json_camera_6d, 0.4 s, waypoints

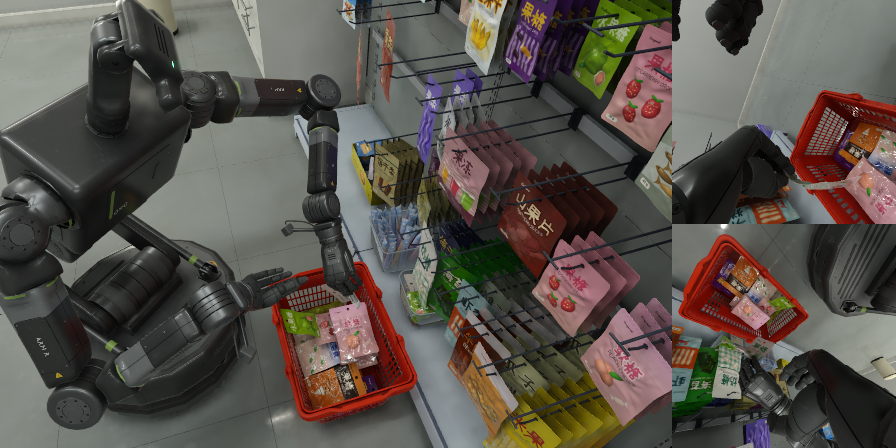R -84 128 968, 84 -31 45, -38 28 88, 48, tips 15 15 124, 21 78 126, 4 78 125, -12 79 122, -27 81 109. L 24 162 1136, 37 62 69, 1 -75 66, 0, tips 6 -42 123, 21 -47 125, 4 -51 128, -13 -47 121, -27 -49 109. Camera 1370, 1 -69 -72
{"right": {"position": [-0.084, 0.128, 0.968], "rotation": [0.400, 0.909, -0.119, -0.376, 0.281, 0.883], "gripper": 0.048, "thumb": [0.015, 0.015, 0.124], "index": [0.021, 0.078, 0.126], "middle": [0.004, 0.078, 0.125], "ring": [-0.012, 0.079, 0.122], "little": [-0.027, 0.081, 0.109]}, "left": {"position": [0.024, 0.162, 1.136], "rotation": [-0.928, 0.242, 0.285, 0.007, -0.750, 0.662], "gripper": 0.000, "thumb": [0.006, -0.042, 0.123], "index": [0.021, -0.047, 0.125], "middle": [0.004, -0.051, 0.128], "ring": [-0.013, -0.047, 0.121], "little": [-0.027, -0.049, 0.109]}}

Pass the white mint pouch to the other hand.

{"right": {"position": [-0.083, 0.134, 1.015], "rotation": [0.098, 0.977, 0.190, -0.415, -0.133, 0.900], "gripper": 0.048, "thumb": [0.015, 0.015, 0.124], "index": [0.021, 0.079, 0.125], "middle": [0.004, 0.079, 0.125], "ring": [-0.012, 0.079, 0.122], "little": [-0.027, 0.082, 0.109]}, "left": {"position": [0.022, 0.119, 1.089], "rotation": [-0.930, 0.260, 0.259, -0.010, -0.723, 0.690], "gripper": 0.000, "thumb": [0.016, -0.057, 0.119], "index": [0.020, -0.040, 0.121], "middle": [0.005, -0.043, 0.123], "ring": [-0.012, -0.047, 0.121], "little": [-0.027, -0.049, 0.109]}}
